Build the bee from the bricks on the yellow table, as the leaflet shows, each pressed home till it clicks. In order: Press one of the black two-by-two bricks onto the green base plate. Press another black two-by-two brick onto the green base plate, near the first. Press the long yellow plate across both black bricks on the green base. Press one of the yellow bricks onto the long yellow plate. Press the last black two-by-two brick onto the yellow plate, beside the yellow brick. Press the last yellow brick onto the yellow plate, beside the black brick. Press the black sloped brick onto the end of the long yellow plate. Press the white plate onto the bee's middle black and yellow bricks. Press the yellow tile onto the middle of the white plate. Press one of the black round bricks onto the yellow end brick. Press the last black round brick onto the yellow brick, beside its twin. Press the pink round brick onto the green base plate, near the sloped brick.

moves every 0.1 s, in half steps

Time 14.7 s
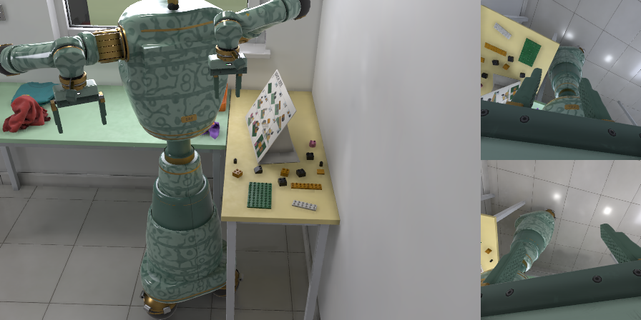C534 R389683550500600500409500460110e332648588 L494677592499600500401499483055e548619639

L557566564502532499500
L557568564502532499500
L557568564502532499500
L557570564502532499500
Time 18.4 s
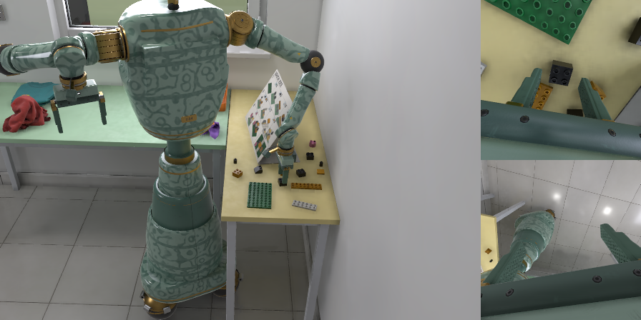C534 R389683550500600500409500460110e332648588 L550803656500600500483500598055e572688687

L500524500
L500518500
L500510500
hold
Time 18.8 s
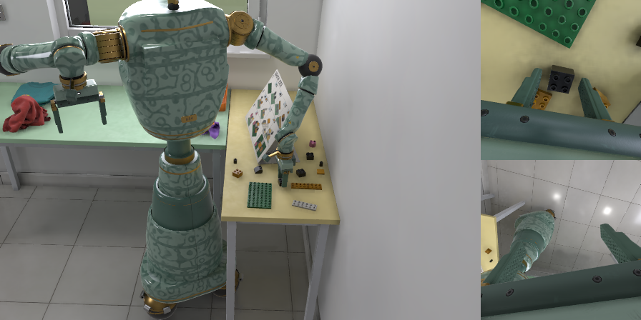C534 R389683550500600500409500460110e332648588 L550807655500600500483500598055e571691685

hold
L500500500500500500460
L500500500500500500460
L500500500500500500460
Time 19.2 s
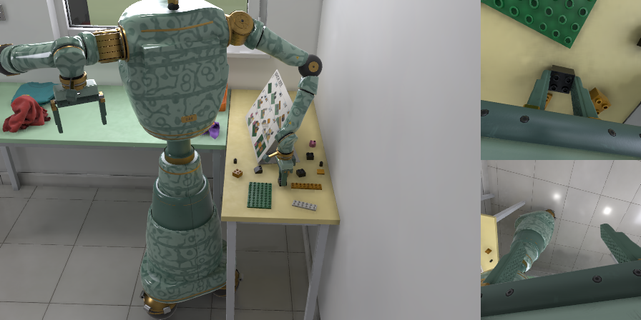C534 R389683550500600500409500460110e332648588 L550807655500600500483500598030e571691685

L501498502500500500490
L500496500500500500490
L500488500500500500490
L498478499
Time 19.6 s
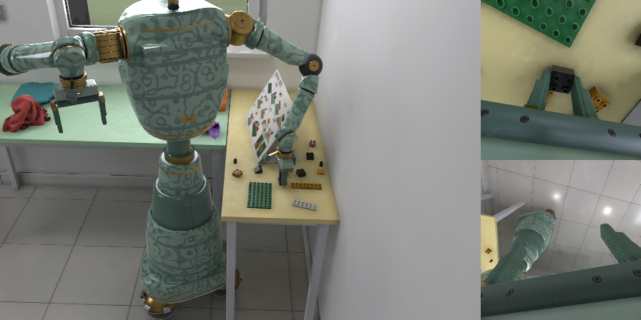C534 R389683550500600500409500460110e332648588 L550806655500600500483500598030e571690685

L491466490500504500500
L478460475500508500500
L461462455500512500500
L446472439500514500500
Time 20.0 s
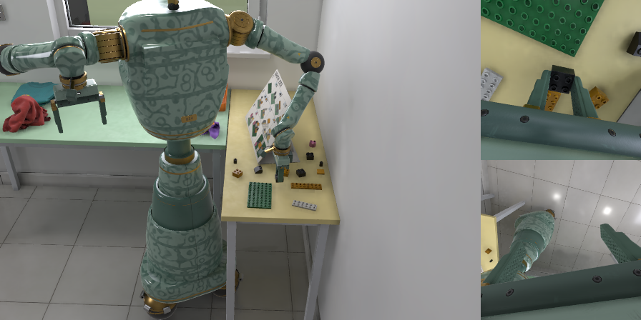C534 R389683550500600500409500460110e332648588 L545798649500600500489500599030e573687685

L436482428500516500500
L434492426500518500500e478518427
L439500431500516500500e473520427
L446506439500514500500
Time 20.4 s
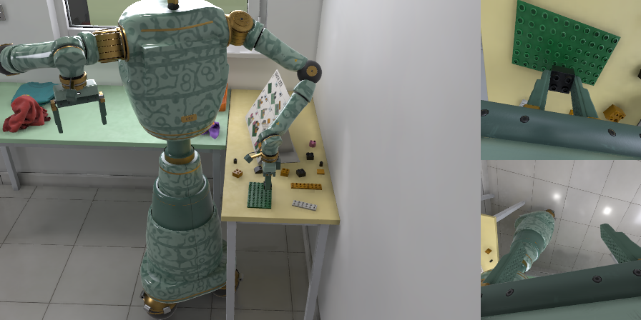C534 R389683550500600500409500460110e332648588 L532797634500600500500500600030e568691671

L456514451498512501500
L467518462498510501500
L479520479500506500500
L488518489500504500500
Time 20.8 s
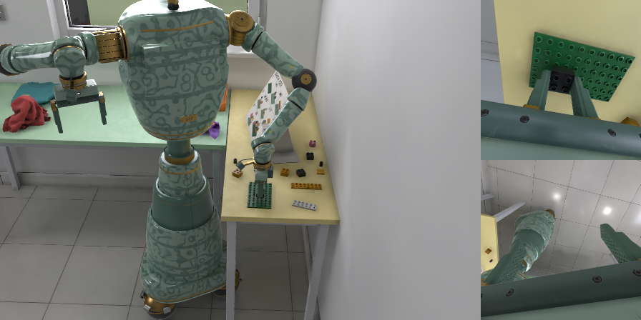C534 R389683550500600500409500460110e332648588 L526801627500600500507500600030e563695662

L496512495
hold
hold
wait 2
L501506502
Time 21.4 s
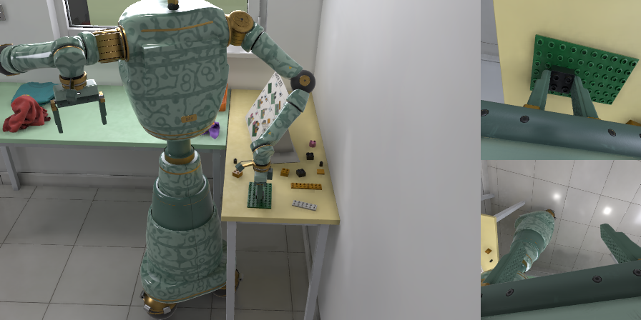C534 R389683550500600500409500460110e332648588 L525802627500600500507500600030e562696662

L501512504498498501500
L499510504
L499506502
L500506500
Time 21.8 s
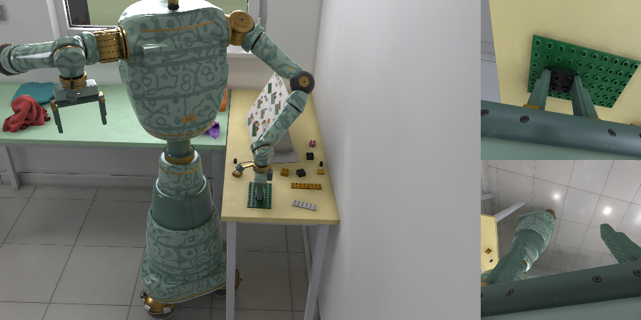C534 R389683550500600500409500460110e332648588 L525804627499600499506501600030e561698662

L500506500
L500506500
L500506500
L500508500
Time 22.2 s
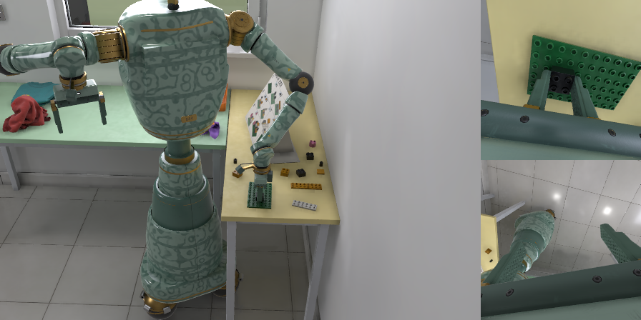C534 R389683550500600500409500460110e332648588 L526806627500600499507501600030e561698662

L500510500
L500514500
L500516500
L500512500
